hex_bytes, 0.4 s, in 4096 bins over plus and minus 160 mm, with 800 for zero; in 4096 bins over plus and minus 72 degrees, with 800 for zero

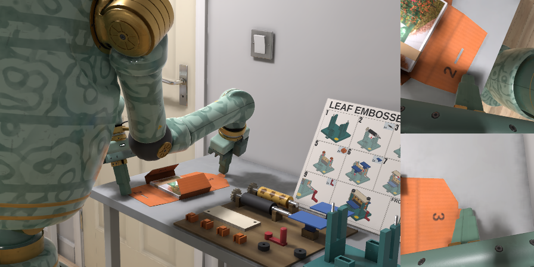R 67 536 1576, -11 91 40, 62 -25 74, 0. L -175 542 1427, 24 94 -26, -58 -8 -81, 0. Camera 558, 0 27 96, 100 -1 0

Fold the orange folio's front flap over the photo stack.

81F7B87D0800800800FFF7FE7F7805800800800FF8
